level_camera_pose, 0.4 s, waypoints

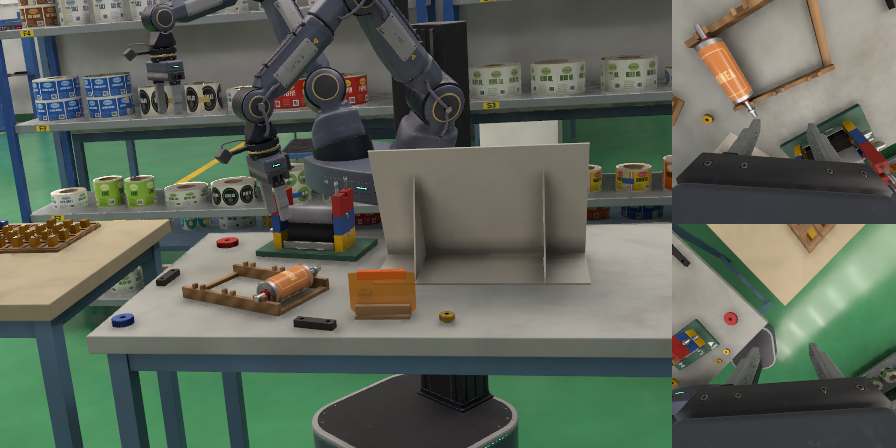R -440 243 2156, 0 100 0, -63 0 77, 70. L -152 417 1700, 12 99 6, -43 0 90, 66. Base. Camera 565, -2 26 97, 100 8 0
R390561789500600500437500577070 L462604675512599506457500590066 B500500500

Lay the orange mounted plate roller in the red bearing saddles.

L465620645500600500420500560066
